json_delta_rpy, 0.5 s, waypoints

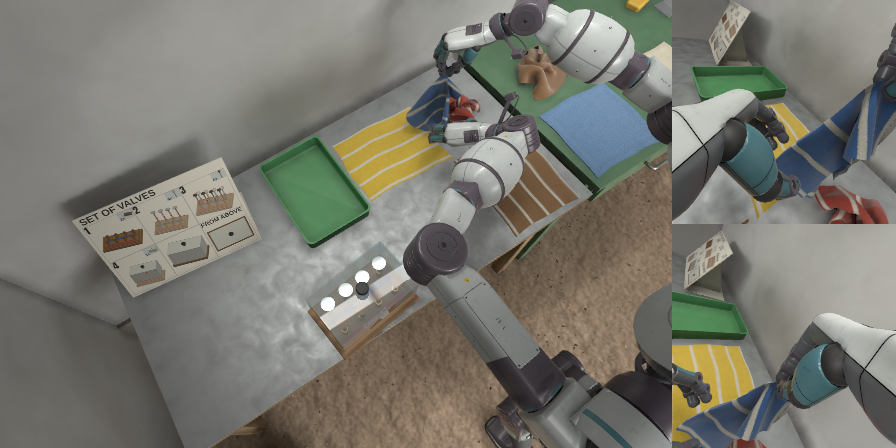R 990 -204 291, 16 16 -97, 71 66 23, 0, tips 20 46 154, 26 66 155, 6 62 155. L 906 -165 147, 65 -27 -71, -37 -93 1, 52, tips 21 -22 153, 30 -95 155, 6 -94 154. Base. Camera 386 539 1268, 37 -20 -91, -58 -81 -6

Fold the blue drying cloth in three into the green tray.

{"right": {"position": {"x": -0.3, "y": -0.1, "z": 0.2}, "thumb": {"thumb_x": 5.4, "thumb_y": 31.7, "thumb_z": -13.5}, "index": {"index_x": 3.1, "index_y": -20.9, "index_z": -9.6}, "middle": {"middle_x": 0.6, "middle_y": -11.2, "middle_z": -5.9}}, "left": {"position": {"x": 3.1, "y": -0.1, "z": -1.3}, "rotation": {"roll": 0.0, "pitch": -0.2, "yaw": 0.0}, "grip": 0.39, "thumb": {"thumb_x": 0.0, "thumb_y": -4.5, "thumb_z": 0.0}, "index": {"index_x": 0.0, "index_y": 4.5, "index_z": 0.0}, "middle": {"middle_x": 0.0, "middle_y": 3.0, "middle_z": 0.0}}, "base": {"forward": -0.1, "left": 0.1, "turn_left": 0.0}}
